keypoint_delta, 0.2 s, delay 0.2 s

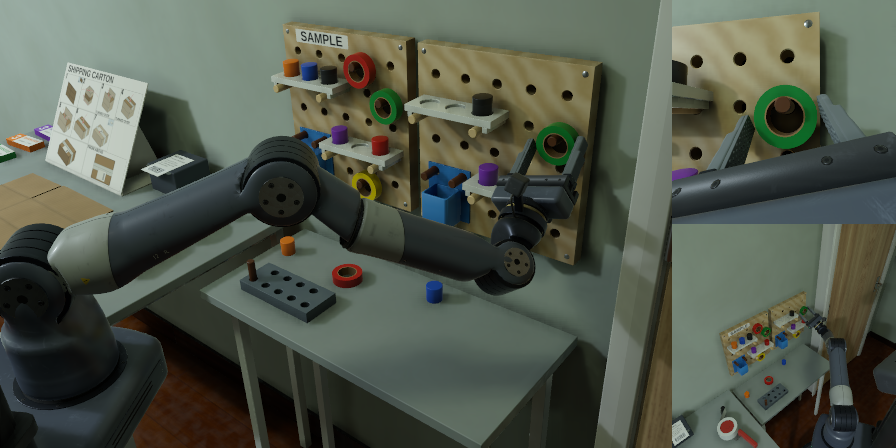R 304 427 967, 49 -48 72, 71 -25 -65, 72. Camera 793, -4 48 87, 100 8 0

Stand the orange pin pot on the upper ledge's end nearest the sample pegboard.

R486501486
